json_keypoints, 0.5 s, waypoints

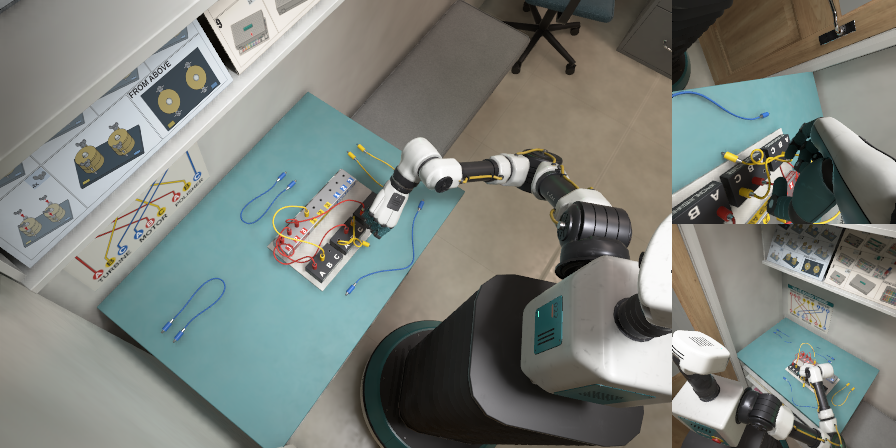R 397 -275 148, 43 -9 -90, 1 100 -9, 13, tips 18 27 106, 17 67 108, 7 43 74, -10 40 66, -21 39 59. Base. Camera 442 261 1272, 4 -41 -91, -98 -20 5
{"arm": {"points": [345.5, -264.1, 256.0, 396.5, -291.2, 149.5, 397.0, -258.3, 146.5], "thumb": [17.5, 27.0, 106.4], "index": [17.3, 66.7, 107.6], "middle": [6.5, 43.2, 74.0], "ring": [-9.5, 40.5, 65.6], "little": [-21.3, 39.5, 59.0]}, "base": [0.0, 0.0, 0.000]}

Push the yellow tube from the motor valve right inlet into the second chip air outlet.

{"arm": {"points": [348.5, -232.7, 170.3, 389.8, -268.7, 62.2, 400.4, -237.7, 60.9], "thumb": [17.4, 26.8, 106.3], "index": [17.4, 65.9, 107.6], "middle": [6.5, 43.3, 73.6], "ring": [-9.6, 40.5, 65.9], "little": [-21.2, 39.5, 59.5]}, "base": [0.1, 0.1, 0.000]}
